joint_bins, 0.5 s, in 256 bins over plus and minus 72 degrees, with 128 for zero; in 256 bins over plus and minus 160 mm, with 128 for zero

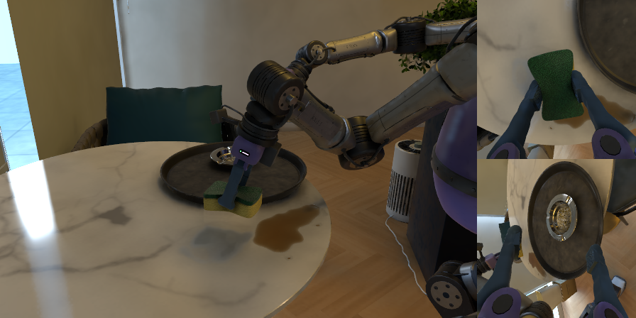R joints 81 1 -92 64 -74 35 -119, 563 193 870, 14 78 -61, -11 -60 -79, 100. L joints 44 -7 63 118 -32 -114 -57, 381 534 830, 33 12 -94, 35 -94 0, 41. Torso joints 153. Camera -67 1044 1175, 60 -70 -38, -76 -65 -1

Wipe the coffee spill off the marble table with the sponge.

128 128 128 128 128 128 128 255 158 127 158 125 101 127 39 102 129
